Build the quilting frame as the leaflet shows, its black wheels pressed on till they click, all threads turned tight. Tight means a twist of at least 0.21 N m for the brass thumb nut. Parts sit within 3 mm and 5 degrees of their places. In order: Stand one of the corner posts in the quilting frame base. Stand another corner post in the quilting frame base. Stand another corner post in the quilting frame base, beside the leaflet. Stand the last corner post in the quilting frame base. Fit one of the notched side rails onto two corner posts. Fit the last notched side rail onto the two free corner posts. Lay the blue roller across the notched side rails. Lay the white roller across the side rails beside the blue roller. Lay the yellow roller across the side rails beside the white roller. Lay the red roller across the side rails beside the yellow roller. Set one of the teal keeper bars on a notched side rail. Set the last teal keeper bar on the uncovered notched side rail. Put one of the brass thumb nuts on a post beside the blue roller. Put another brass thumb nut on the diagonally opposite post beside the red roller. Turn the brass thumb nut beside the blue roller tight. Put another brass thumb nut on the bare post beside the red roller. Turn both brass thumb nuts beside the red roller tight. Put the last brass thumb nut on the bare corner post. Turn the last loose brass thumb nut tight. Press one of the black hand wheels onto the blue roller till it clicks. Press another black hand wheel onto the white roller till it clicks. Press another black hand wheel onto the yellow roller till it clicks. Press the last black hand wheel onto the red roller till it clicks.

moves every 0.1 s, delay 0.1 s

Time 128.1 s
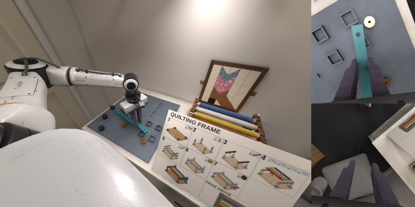C540 R608560218500600500480500598034e609525150 L478619348500600499421499439021e407534329 E540540

L539485514500520500500
L539485513501519500500
L540485511501519499500
L541484508500519499500
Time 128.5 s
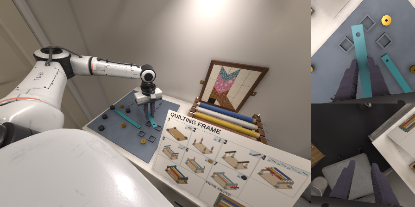C540 R608561218500600500480500598034e609525150 L495612354500600500406500465021e424529336 E540540

L541484507500519500500
L540484505501519500500
L541483503501519499500
L541483501500519499500
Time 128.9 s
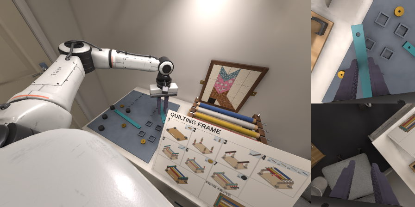C540 R608560218500600500480500598034e609525150 L513605356500600500400500493021e440526340 E540540

L541484498500519500500e540492501
L541484496501519500500e539489498
L541483494501519500500
L540483492500519499500
